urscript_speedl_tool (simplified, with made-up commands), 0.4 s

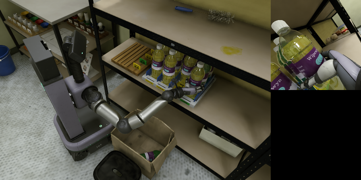R 353 808 802, 51 0 86, 86 0 -51, 81, tips 13 -11 103, 18 89 104, 3 89 105, -11 90 102. Base. Camera 1521, 0 74 67, 100 0 0

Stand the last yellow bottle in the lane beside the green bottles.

speedl(in_tool([0.001, 0.000, -0.001, 0.26, 0.00, 0.01]), a=5)
rq_move(0)
set_thumb([0.000, 0.000, 0.000])
set_index([0.000, 0.000, 0.000])
set_middle([0.000, 0.000, 0.000])
set_ring([0.000, 0.000, 0.000])
set_base([0.000, 0.000, 0.000])
